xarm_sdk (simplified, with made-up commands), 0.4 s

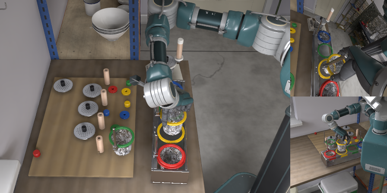R 360 -262 177, -1 1 -100, -97 -22 1, 80, tips 15 0 125, 23 95 126, 6 95 125, -10 43 56, -22 42 51. Base. Camera 915 239 1047, -45 -52 -73, -76 65 1
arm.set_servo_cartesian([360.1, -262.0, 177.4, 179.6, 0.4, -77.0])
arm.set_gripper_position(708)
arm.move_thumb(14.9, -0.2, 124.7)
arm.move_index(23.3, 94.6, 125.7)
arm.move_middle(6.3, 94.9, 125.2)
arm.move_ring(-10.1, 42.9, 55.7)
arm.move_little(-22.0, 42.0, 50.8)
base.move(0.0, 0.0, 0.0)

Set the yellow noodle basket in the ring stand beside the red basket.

arm.set_servo_cartesian([359.5, -261.8, 145.3, 179.5, 0.5, -78.0])
arm.set_gripper_position(576)
arm.move_thumb(16.2, 22.3, 124.7)
arm.move_index(22.6, 83.1, 126.6)
arm.move_middle(6.1, 83.4, 125.0)
arm.move_ring(-10.2, 43.2, 55.6)
arm.move_little(-21.6, 42.0, 50.7)
